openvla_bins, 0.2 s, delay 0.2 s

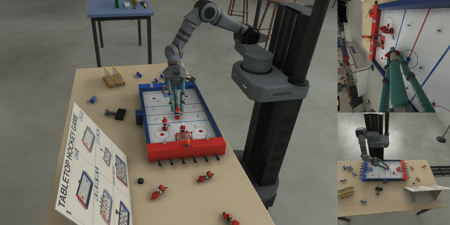R 37 -13 1224, 4 93 -37, -89 20 41, 29. Base. Camera 739, 1 -83 -55

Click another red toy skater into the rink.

128 130 129 128 128 128 39 128 128 128
